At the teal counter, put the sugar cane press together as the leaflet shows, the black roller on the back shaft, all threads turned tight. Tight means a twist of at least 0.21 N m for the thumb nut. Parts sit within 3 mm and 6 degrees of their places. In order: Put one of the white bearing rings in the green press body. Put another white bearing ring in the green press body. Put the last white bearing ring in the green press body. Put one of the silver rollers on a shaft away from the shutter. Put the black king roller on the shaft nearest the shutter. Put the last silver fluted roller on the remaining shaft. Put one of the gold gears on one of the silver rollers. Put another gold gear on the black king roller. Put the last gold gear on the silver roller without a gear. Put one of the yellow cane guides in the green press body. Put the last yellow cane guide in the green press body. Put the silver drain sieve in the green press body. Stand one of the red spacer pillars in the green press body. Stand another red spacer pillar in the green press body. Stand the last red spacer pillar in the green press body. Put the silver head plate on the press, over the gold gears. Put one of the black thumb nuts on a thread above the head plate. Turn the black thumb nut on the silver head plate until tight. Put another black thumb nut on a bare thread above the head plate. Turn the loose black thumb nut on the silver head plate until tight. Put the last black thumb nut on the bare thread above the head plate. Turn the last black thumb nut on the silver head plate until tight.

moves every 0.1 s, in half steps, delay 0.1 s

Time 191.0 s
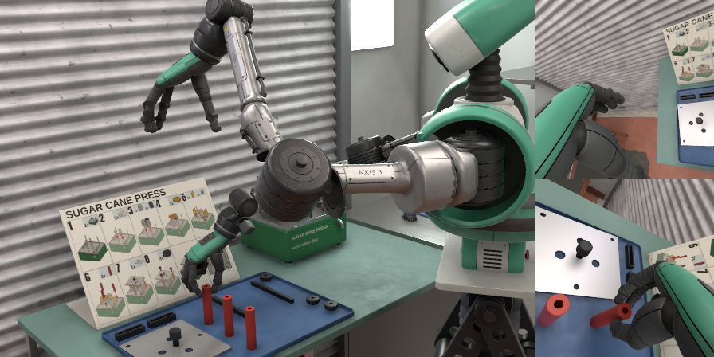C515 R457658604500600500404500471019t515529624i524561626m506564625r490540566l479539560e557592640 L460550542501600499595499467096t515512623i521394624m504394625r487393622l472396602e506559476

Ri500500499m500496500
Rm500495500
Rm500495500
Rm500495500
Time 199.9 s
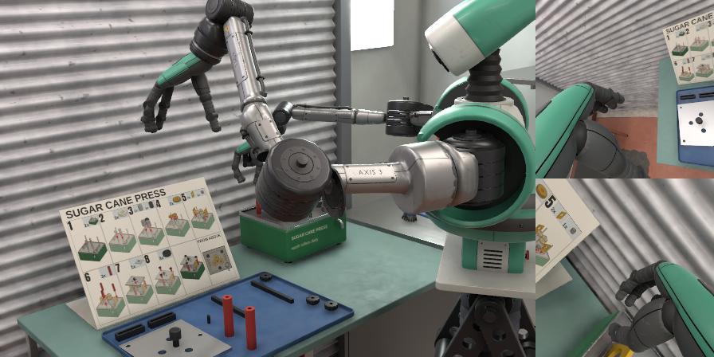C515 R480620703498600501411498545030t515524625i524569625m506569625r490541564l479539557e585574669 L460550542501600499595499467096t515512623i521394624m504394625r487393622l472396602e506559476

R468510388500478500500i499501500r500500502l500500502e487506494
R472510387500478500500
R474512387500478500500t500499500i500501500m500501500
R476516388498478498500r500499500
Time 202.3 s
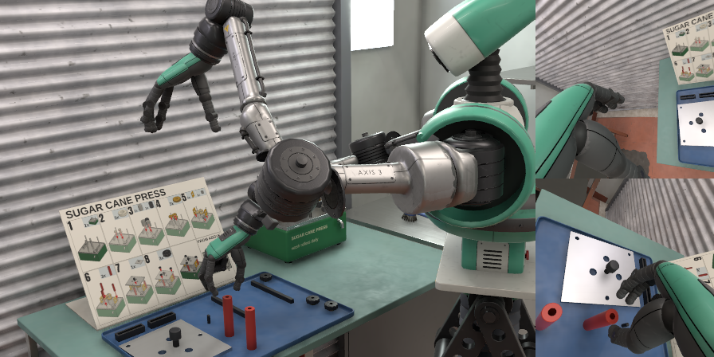C515 R470650589500600500404500472036t515522625i524572626m506572625r490540566l479539560e560591646 L460550542501600499595499467096t515512623i521394624m504394625r487393622l472396602e506559476

R502530500t500504500i500497500m500497500
R502540502t500506500i500494500m500495500
R500536502m500495500
R500522500t500505500i500494500m500495500
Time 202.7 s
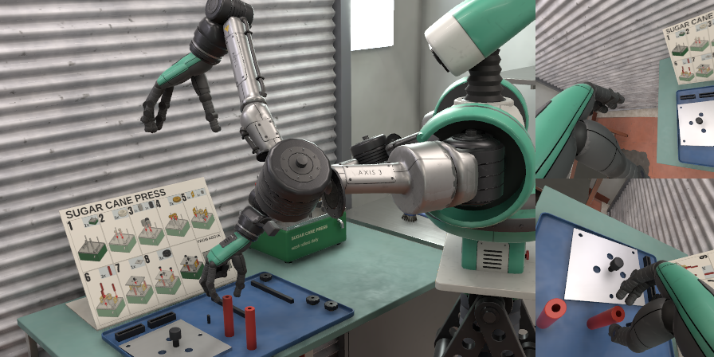C515 R470656589500600500404500471028t515526625i524568626m506569626r490540566l479539560e561594645 L460550542501600499595499467096t515512623i521394624m504394625r487393622l472396602e506559476

R502508500t500505500i500494500m500495500
R500500500t500505500i500494500m500495500
Rt500505500i500494500m500494500
R500500500t500501500i500498500m500494500
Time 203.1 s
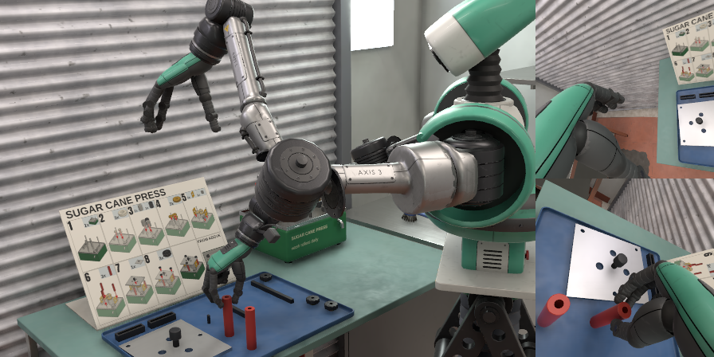C515 R470658589500600500404500471017t515531625i524562626m506563626r490540566l479539560e561594645 L460550542501600499595499468096t515512623i521394624m504394625r487393622l472396602e506559476

Rm500494500
Rt501508498i499496499m500498499
Rt502515496i499493498m500497498r500500497l501500497
hold
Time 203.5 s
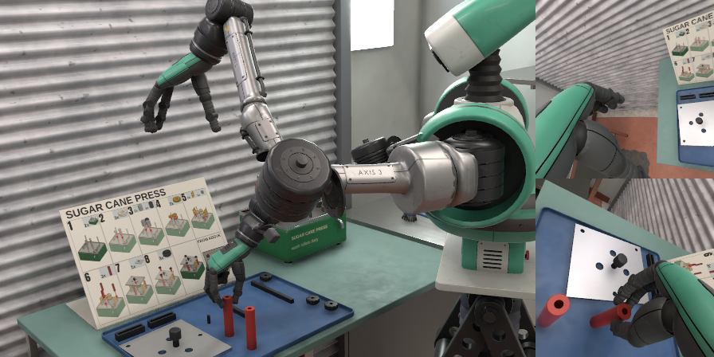C515 R470658589500600500404500471015t515531625i524560626m507560626r490540566l479539560e561594645 L460550542501600499595499468096t515512623i521394624m504394625r487393622l472396602e506559476

Rt501514496i498493498m499495497r500500497
Rt501513496r500500497l501500497
R500488500r500500497
R500466500i499492497
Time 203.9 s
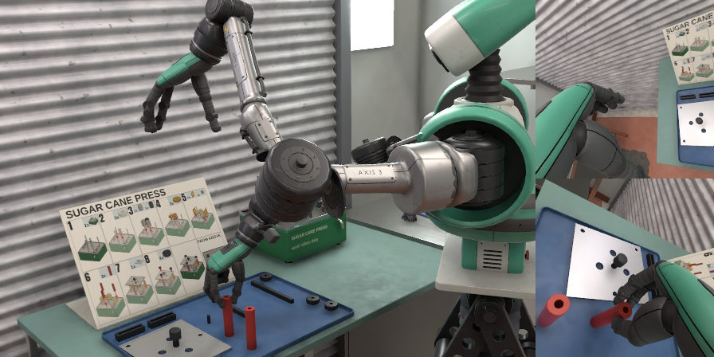C515 R470658589500600500404500471013t515533624i524561626m506561625r490540562l479539556e561594645 L460550542501600499595499468096t515512623i521394624m504394625r487393622l472396602e506559476

R504440513500502500500t501513496r500500497l500500498
R510424535500508500500t501514496m500494498l500500498e513464536
R517422562500514500500t502515495i498491497m500494497r500501497e525460548
R525430583500520498500t502516495m500493497l500501498
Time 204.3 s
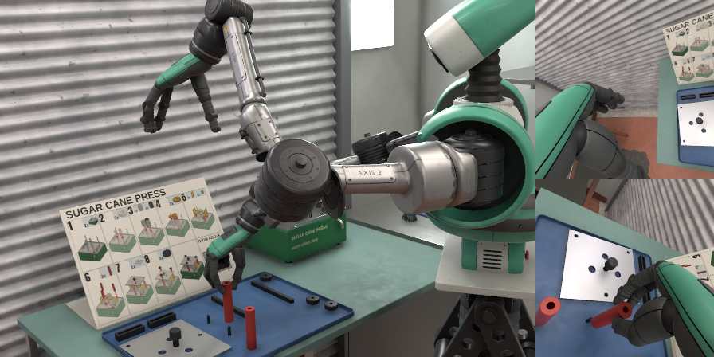C515 R471646593499600500403499474013t514533624i525560626m506560625r491539559l479539553e564588651 L459550542501600500595499467096t515512623i521394624m504394625r487393622l472396602e506559476

R529440596500524498500t503517494i498490497
R530442600500526500500r499501499
R528444601500526500500r499501499l500501499
R528442599500524498500
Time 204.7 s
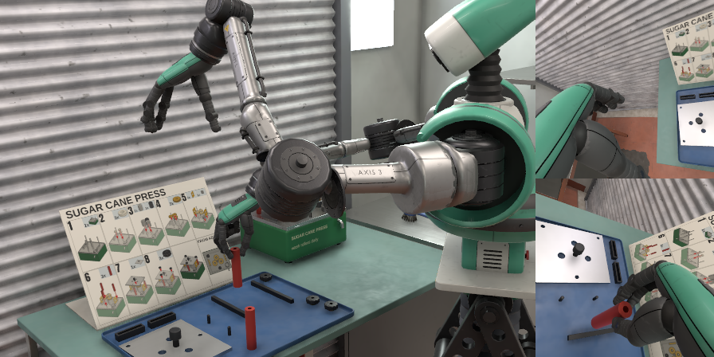C515 R477634612499600500400499491012t515533624i525560626m506560625r490541557l479540552e574583662 L460550542501600500595499467096t515512623i521394624m504394625r487393622l472396602e506559476

R530444598500524498500e551466538
R530444600500526500500r500502499l500501500e551464534
R528444601500526500500
R530448602500526498500
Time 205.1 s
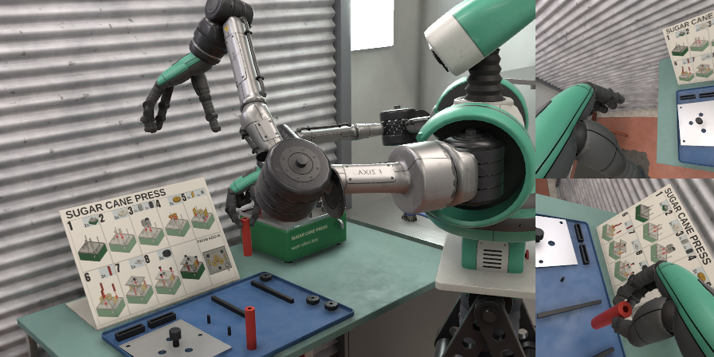C515 R482622632499600499400499509012t515533624i525560626m506560625r490542556l478541551e585576669 L459550542501600500595499467096t515512623i521394624m504394625r487393622l472396602e506558476

R530448602502524498500
R530450602502526500500
R529454605500526500500
R529458605500526500500
